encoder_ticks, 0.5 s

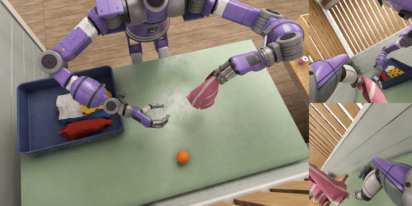R joints 101 64 -95 111 4 14 150, 493 -63 201, -18 95 -24, 98 18 0, 38, tips 15 20 124, 21 73 125, 4 74 125, -13 73 122. L joints 112 55 -52 91 138 -74 -37, 478 130 412, -5 -54 -84, -14 84 -52, 0, tips 15 -46 125, 22 -55 127, 3 -47 126, -13 -47 122. Torso joints 406. Base. Camera 766 -178 1040, -36 10 -93, 24 97 1
3199,2780,970,3313,2091,2205,3756,38,15,20,124,21,73,125,4,74,125,-13,73,122,3325,2672,1452,3082,3615,1205,1624,0,15,-46,125,22,-55,127,3,-47,126,-13,-47,122,406,0,0,2048

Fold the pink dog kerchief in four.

3201,2780,969,3314,2091,2205,3757,38,15,20,124,21,73,125,4,73,125,-13,73,122,3328,2638,1423,3013,3684,1151,1677,0,18,-73,113,19,-38,120,5,-40,121,-13,-47,122,406,0,0,2048
